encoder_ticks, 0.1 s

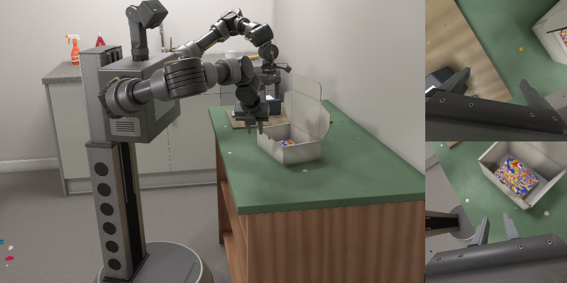R joints 113 34 -104 112 -50 21 -93, 499 -91 140, 1 52 -86, 100 0 1, 30. L joints 130 45 -124 112 -72 21 -51, 497 341 133, 7 -3 -100, -39 -92 1, 108. Torso joints 645. Base. Camera 744 -1538 652, -25 90 -35, 97 25 -4
3333,2440,865,3322,1484,2286,990,30,3526,2562,636,3317,1223,2289,1472,108,645,0,0,2048

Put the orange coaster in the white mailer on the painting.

3334,2440,865,3322,1483,2288,990,30,3529,2617,594,3229,1203,2268,1446,108,644,0,0,2048
